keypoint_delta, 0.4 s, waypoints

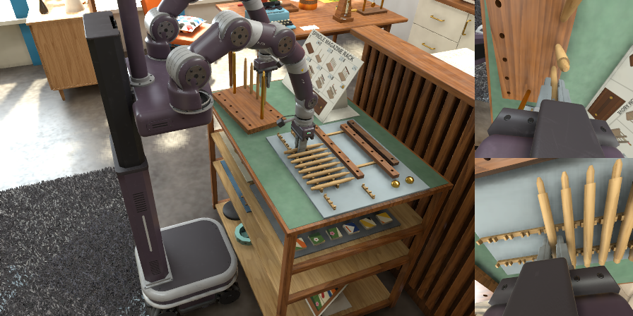R 239 883 1175, -1 100 -1, 34 0 -94, 14. L 117 776 1508, 0 100 1, 89 0 46, 14. Base. Camera 908, 0 62 79, 100 1 0

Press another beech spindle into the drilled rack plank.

R500474501509501488499501514 L502500498518501509482501491 B500500500
